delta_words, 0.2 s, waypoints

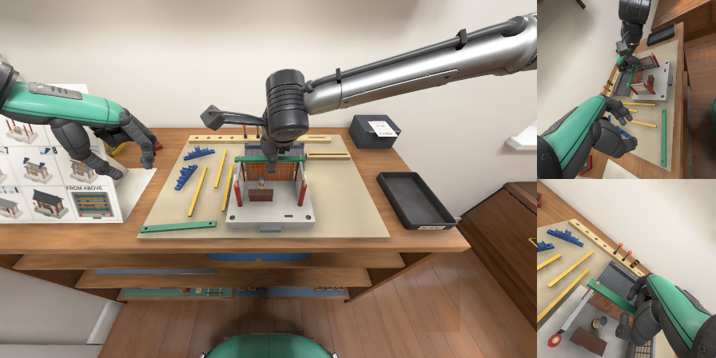R 4 291 330, -1 100 4, -2 -4 100, 14, tips 17 27 106, 17 67 108, 7 43 74, -10 39 66, -21 39 59. L -230 202 220, 0 100 1, -76 1 -65, 30, tips 15 -25 125, 24 -69 126, 6 -69 125, -10 -40 66, -21 -39 60. Base. Head 0 33. Camera 391, 0 73 68, 100 0 0

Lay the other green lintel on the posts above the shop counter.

R left 1 up 17 near 1 open 1t500500500i500500500m500500500r500501500l500500500 L left 16 up 10 open 1t500500500i500500500m500500501r500500500l500500500 B500500500 E500500
